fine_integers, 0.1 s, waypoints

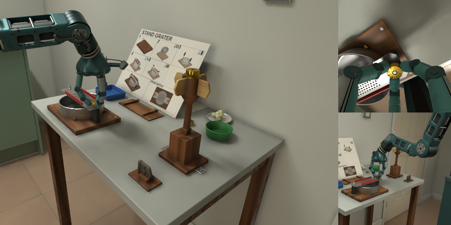R 483 144 91, -1 -1 -100, -60 -80 1, 21, tips 0 -18 152, 17 10 153, -16 9 152. Base. Camera 455 -630 411, 31 85 -42, 95 -31 7
48298,14380,9132,29691,-9971,-141,2093,0,-1841,15210,1698,980,15251,-1582,914,15224,0,0,0

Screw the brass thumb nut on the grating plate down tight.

48280,14303,9150,27544,-15057,43,607,0,-773,14723,220,193,14536,-212,131,14520,-82,0,-5
